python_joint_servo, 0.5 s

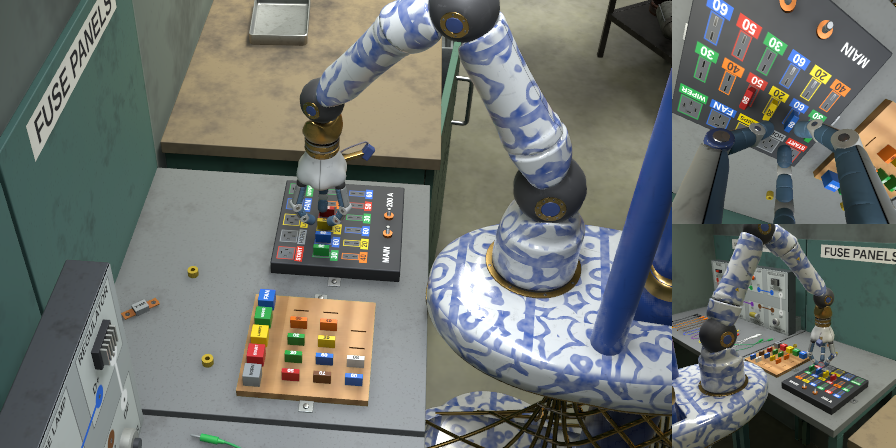R joints -3 23 -16 121 10 37 -117, 440 -72 88, 1 0 -100, -12 99 -1, 27, tips 0 -22 146, 18 11 146, -18 11 146. Torso joints 518. Base. Camera 181 1155 1212, 14 -72 -68, -98 -20 1
arm.servo_j([-0.055, 0.404, -0.278, 2.104, 0.174, 0.649, -2.034])
arm.gripper.move(0.027)
arm.move_thumb(0.000, -0.022, 0.146)
arm.move_index(0.018, 0.011, 0.146)
arm.move_middle(-0.018, 0.011, 0.146)
torso.move(0.518)
base.move(0.000, 0.000, 0.000)

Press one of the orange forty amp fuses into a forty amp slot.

arm.servo_j([-0.341, 0.391, -0.256, 2.120, 0.172, 0.654, -1.728])
